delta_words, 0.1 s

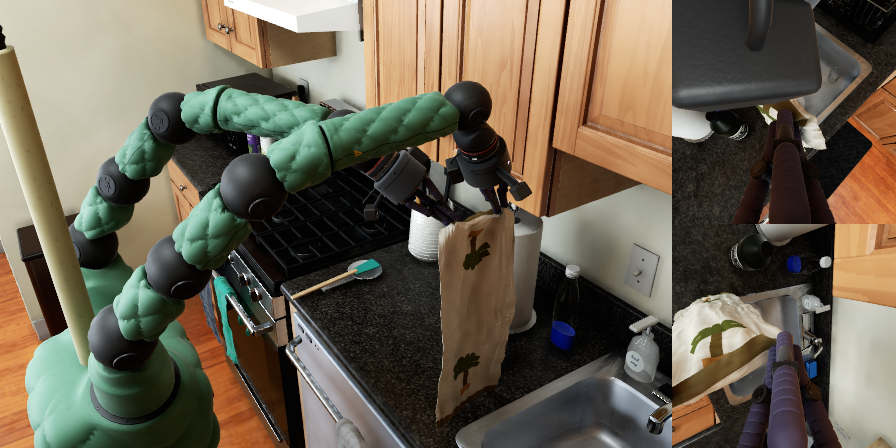R 268 524 990, 34 88 32, 47 -46 75, 6. L 175 529 950, 74 65 -17, 6 -32 -94, 3. Camera 1027, -3 49 87, 100 5 0

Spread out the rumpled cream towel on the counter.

R right 1 down 4 away 3 tipaway 0 open 1 L left 2 down 3 tipaway 0 close 3
